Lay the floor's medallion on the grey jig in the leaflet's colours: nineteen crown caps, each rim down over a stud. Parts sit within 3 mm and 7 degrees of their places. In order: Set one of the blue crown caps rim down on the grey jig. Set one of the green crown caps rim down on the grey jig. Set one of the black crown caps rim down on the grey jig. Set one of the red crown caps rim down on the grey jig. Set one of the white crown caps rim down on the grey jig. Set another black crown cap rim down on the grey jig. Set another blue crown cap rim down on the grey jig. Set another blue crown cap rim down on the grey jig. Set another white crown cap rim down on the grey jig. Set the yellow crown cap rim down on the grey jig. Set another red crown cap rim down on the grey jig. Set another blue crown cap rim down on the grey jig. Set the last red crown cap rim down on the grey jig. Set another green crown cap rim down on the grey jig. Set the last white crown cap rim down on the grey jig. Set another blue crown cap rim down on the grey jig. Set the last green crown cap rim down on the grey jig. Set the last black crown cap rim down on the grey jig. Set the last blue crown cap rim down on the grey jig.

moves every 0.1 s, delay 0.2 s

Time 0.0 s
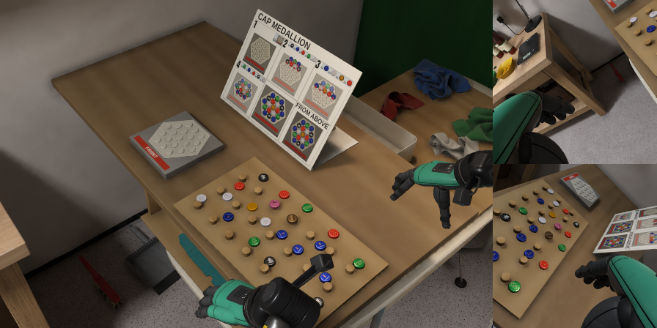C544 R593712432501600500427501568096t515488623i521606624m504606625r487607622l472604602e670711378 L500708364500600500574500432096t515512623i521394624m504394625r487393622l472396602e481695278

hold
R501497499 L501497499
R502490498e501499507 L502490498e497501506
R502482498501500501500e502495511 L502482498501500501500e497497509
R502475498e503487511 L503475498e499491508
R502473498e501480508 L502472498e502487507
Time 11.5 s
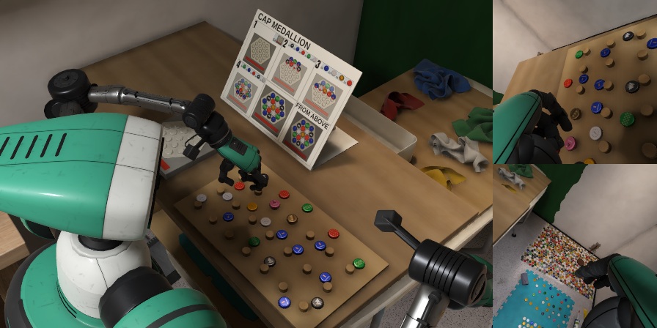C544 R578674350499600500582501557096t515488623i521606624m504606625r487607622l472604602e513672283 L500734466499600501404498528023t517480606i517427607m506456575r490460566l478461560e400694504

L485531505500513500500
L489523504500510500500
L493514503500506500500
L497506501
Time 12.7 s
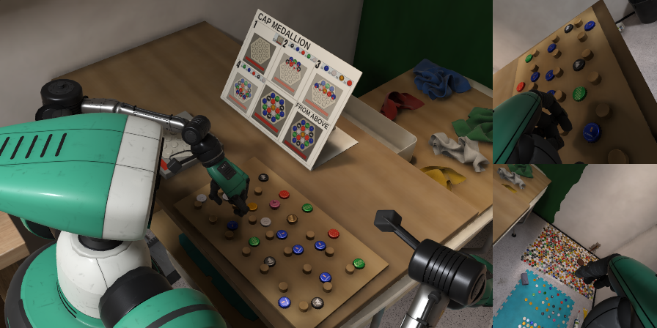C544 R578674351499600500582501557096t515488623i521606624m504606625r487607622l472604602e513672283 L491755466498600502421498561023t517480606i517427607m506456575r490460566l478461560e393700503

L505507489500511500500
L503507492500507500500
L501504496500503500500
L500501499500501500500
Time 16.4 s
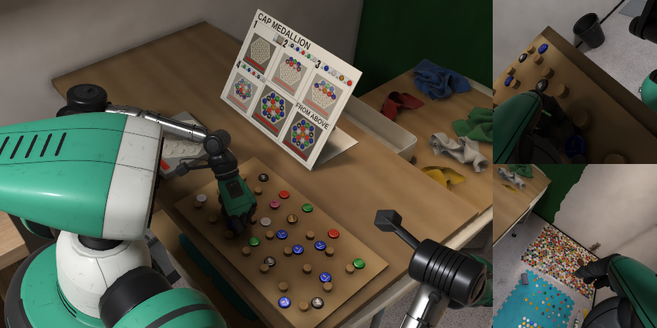C544 R578674351499600500582501557096t515488623i521606624m504606625r487607622l472604602e513672283 L494763460499600502452497587013t518473607i517434608m506456570r490460562l479461556e406705504

L488496521
L481498531m500500498r500499499l500500499
L475499541
L472500547
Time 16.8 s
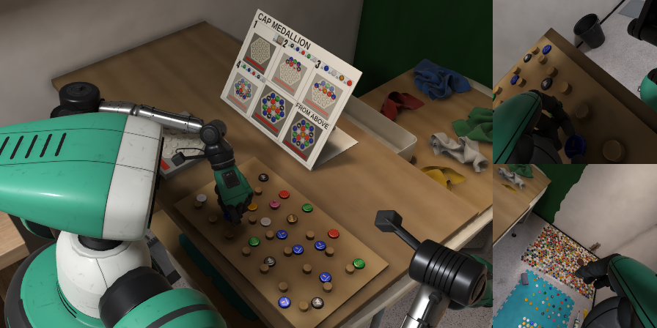C544 R578674350499600500582501557096t515488623i521606624m504606625r487607622l472604602e513672283 L491759466499600502452497587012t518473607i518434608m506456568r490459560l479460554e403703504

L473500550
L477500553
L481497555
L482494555e495494499
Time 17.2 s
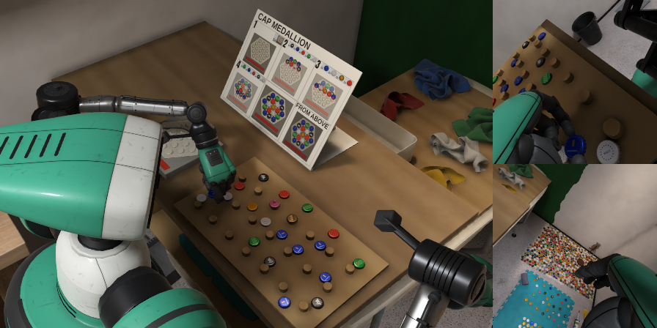C544 R577674350499600500582501557096t515488623i521606624m504606625r487607622l472604602e513672283 L480759485499600502452498587012t518473607i518434608m506456566r490458559l478460554e391701502

L483492555
L483493555
L483496555
L483499555t500498500i500502500
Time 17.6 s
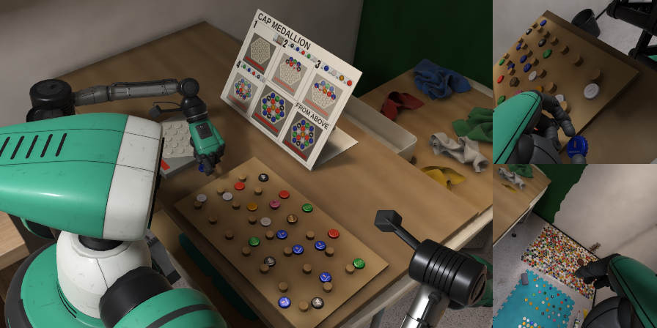C544 R578674351499600500582501557096t515488623i521606624m504606625r487607622l472604602e513672283 L472756508499600502451498587010t518472606i518437607m506456566r490458559l478460554e388699501

L484500556t500499501i500501501m500500508r500501507l500501506
L484500556t500496501i500504501
L484500554t500496501i500504501
L486500548t500496500i500505500e531499506
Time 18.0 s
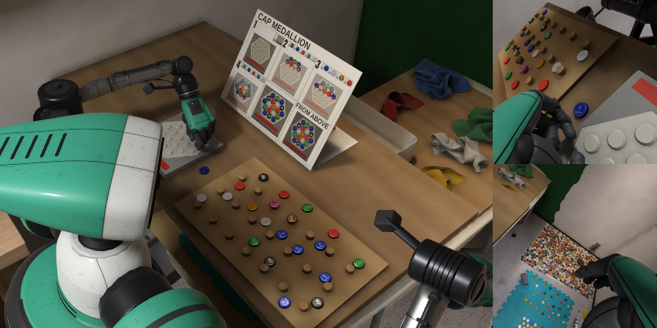C544 R578674350500600500582500557096t515488623i521606624m504606625r487607622l472604602e513672283 L465756530499600502451498587007t517470606i518439607m506457571r490459563l478461557e392700502

L492500528t500496500i500505500
L498500510i501505500
Lt500497500i501505500
Lt500497500
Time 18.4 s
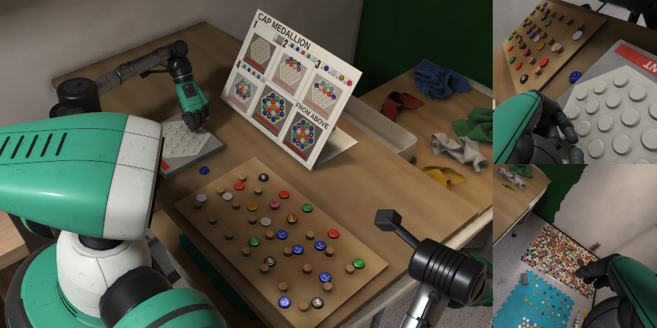C544 R578674351500600500582501557096t515488623i521606624m504606625r487607622l472604602e513672283 L461756546499600501451498587000t518465607i519444608m506456574r490459566l478461560e403700504

Lt500497500
L500500500t500499500i499495500
L500500499500498500500t500505500i499490500
L501500497500496500500t500511501i498485500
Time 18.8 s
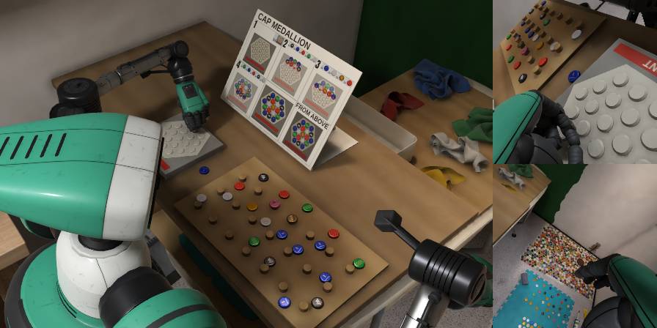C544 R578674350499600500582501557096t515488623i521606624m504606625r487607622l472604602e513672283 L461756546498600502452497587000t518462607i520449608m506456574r490459566l478461560e403700504

L502499493500492500500t499515500i498484500
L503499491500488500500t499510498i498488499
L503500489500485500500t499508499
L504500487500483500500
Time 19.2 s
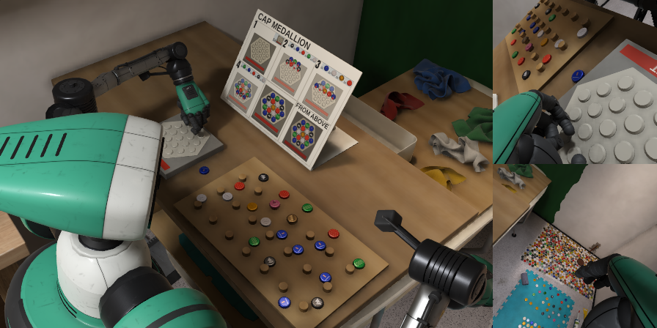C544 R578674351499600500582501557096t515488623i521606624m504606625r487607622l472604602e513672283 L461756545498600502447497585012t517472607i518433608m506456574r490459566l478461560e400700504

L505500486500482499500i500499500
L505500485499481499500
L504500485499481499500
L505499486499481500500
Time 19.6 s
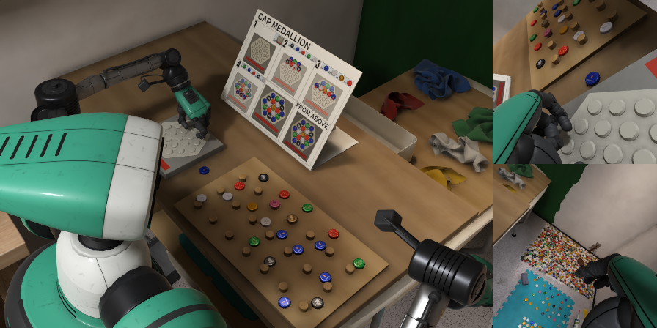C544 R578674351499600500582501557096t515488623i521606624m504606625r487607622l472604602e513672283 L463756539498600502427497568023t516480606i517427607m506456574r490459566l478461560e391699502

L505499486500481500500
L505500486500481500500
L504500486500481499500
L504500486500481500500
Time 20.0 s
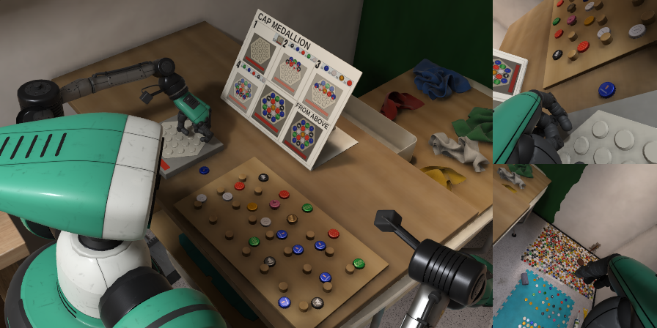C544 R578674351499600500582501557096t515488623i521606624m504606625r487607622l472604602e513672283 L465756533497600501411497546023t516480606i517427607m506456574r490459566l478461560e382698499

L504500486500481500500
L505500486500482500500
L505500486500482500500
L505500486500481500500
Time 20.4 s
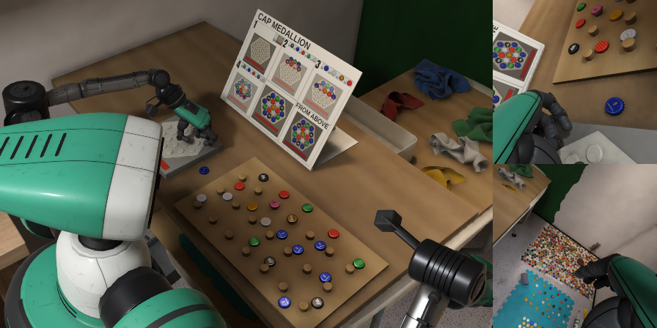C544 R578674350499600500582501557096t515488623i521606624m504606625r487607622l472604602e513672283 L467756528497600500402497520023t516480606i517427607m506456574r490459566l478461560e375696495

L505500486500481500500
L505500486500481500500
L504500486500481500500
L504501486500481500500
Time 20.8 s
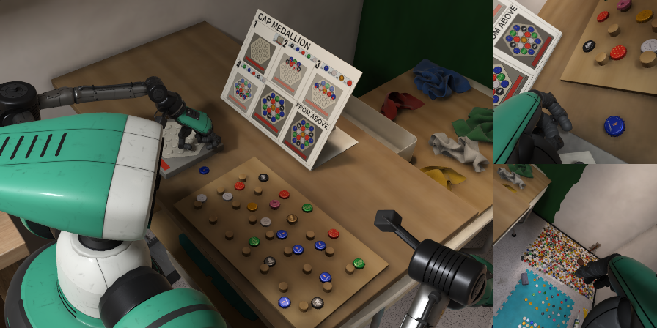C544 R578674350499600500582501557096t515488623i521606624m504606625r487607622l472604602e513672283 L469756522497600500400497494023t516480606i517427607m506456574r490459566l478461560e370695492

L505500486500481500500
L505500486500481500500
L505500487500483500500
L504500489500485499500
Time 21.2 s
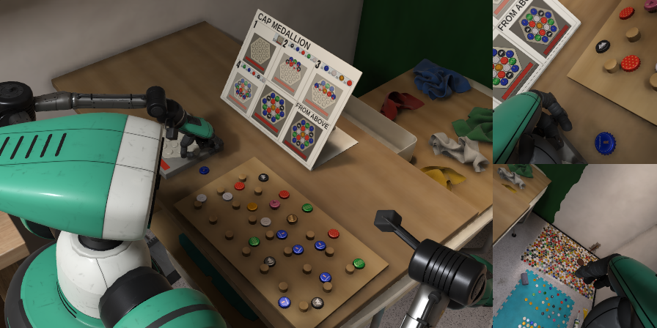C544 R578674350499600500582501557096t515488623i521606624m504606625r487607622l472604602e513672283 L471756516497600499405497468023t516480606i517427607m506456574r490459566l478461560e368694491

L503504491500488499500
L502509494500491500500
L501509496
hold
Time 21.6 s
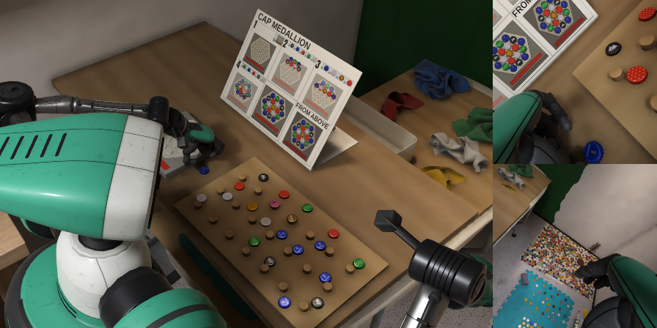C544 R578674350499600500582501557096t515488623i521606624m504606625r487607622l472604602e513672283 L473758512498600499413498450023t516480606i517427607m506456574r490459566l478461560e369694491

hold
hold
L500506501500504500500
L501513502499507500500
